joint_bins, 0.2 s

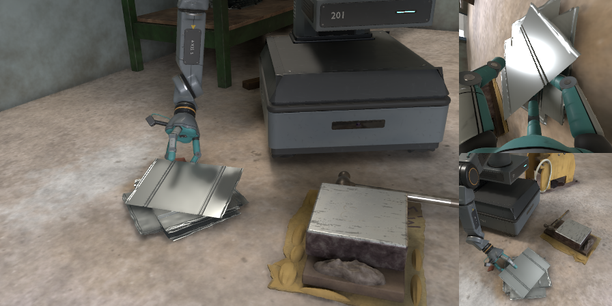R joints 80 98 74 83 60 -2, 339 -476 55, 80 -8 -60, -59 13 -80, 46, tips 0 -62 147, 11 6 147, -18 4 148. Torso joints 38. Camera 1373 -303 607, -89 -3 -45, -1 100 -5

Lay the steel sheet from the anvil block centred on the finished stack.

120 116 139 137 93 138 81 128 128 128 128 128 128 128 128 128 128
